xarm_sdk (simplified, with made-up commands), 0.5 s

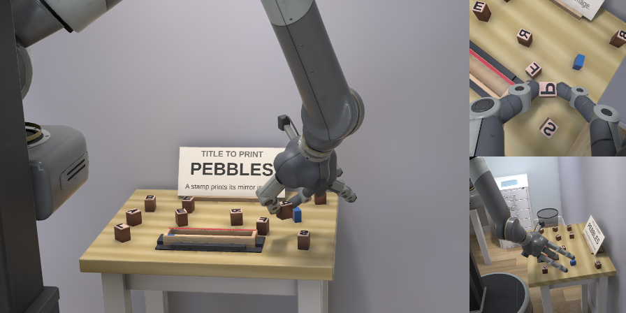R 475 -360 76, 55 34 -76, 57 -82 5, 20, tips 0 -23 176, 30 126 155, 0 20 179, -30 126 155. Camera -920 -499 587, 95 16 -29, 16 -99 -3
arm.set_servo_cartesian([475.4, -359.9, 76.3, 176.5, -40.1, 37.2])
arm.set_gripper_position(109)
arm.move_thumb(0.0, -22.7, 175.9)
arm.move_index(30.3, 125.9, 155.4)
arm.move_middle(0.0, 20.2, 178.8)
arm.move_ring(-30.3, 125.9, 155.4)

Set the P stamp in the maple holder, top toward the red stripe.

arm.set_servo_cartesian([453.0, -319.8, 75.7, 177.1, -40.3, 70.1])
arm.set_gripper_position(25)
arm.move_thumb(0.0, -16.3, 174.4)
arm.move_index(30.3, 126.0, 155.2)
arm.move_middle(0.0, 9.6, 175.4)
arm.move_ring(-30.3, 126.0, 155.2)
